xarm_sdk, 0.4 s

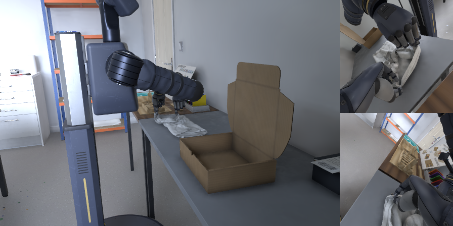R 291 309 57, 0 -1 -100, 10 99 0, 0, tips 14 45 121, 17 53 123, 7 45 63, -10 43 56, -22 42 51. L 424 350 33, 0 0 -100, 27 96 0, 8, tips 15 -31 124, 16 -63 125, 6 -44 71, -10 -41 63, -21 -40 56. Base. Camera -38 -1119 433, 27 93 -25, 96 -28 -4
right.set_servo_cartesian([290.5, 308.5, 57.0, -179.7, 0.2, 174.2])
right.set_gripper_position(0)
right.move_thumb(13.7, 45.0, 121.2)
right.move_index(17.0, 53.2, 123.3)
right.move_middle(6.8, 44.9, 63.1)
right.move_ring(-9.8, 43.2, 55.7)
right.move_little(-22.0, 41.8, 50.7)
left.set_servo_cartesian([423.5, 349.9, 33.4, 179.8, 0.0, 164.5])
left.set_gripper_position(69)
left.move_thumb(15.2, -30.9, 123.8)
left.move_index(15.8, -63.3, 124.6)
left.move_middle(6.2, -44.1, 71.1)
left.move_ring(-9.9, -40.8, 63.0)
left.move_little(-21.2, -39.6, 55.7)
base.move(0.0, 0.0, 0.0)

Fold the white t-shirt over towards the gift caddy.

right.set_servo_cartesian([290.3, 308.5, 57.1, -179.7, 0.2, 174.2])
right.move_thumb(19.2, 69.0, 108.2)
right.move_index(22.0, 27.4, 108.5)
right.move_middle(6.8, 44.9, 63.0)
right.move_ring(-9.9, 43.4, 55.6)
right.move_little(-21.4, 41.8, 51.3)
left.set_servo_cartesian([435.5, 343.9, 59.4, 179.8, 0.0, 164.6])
left.set_gripper_position(162)
left.move_thumb(15.1, -23.7, 124.3)
left.move_index(14.8, -70.2, 125.6)
left.move_middle(6.2, -43.2, 74.1)
left.move_ring(-9.9, -40.7, 66.2)
left.move_little(-21.2, -38.8, 59.9)
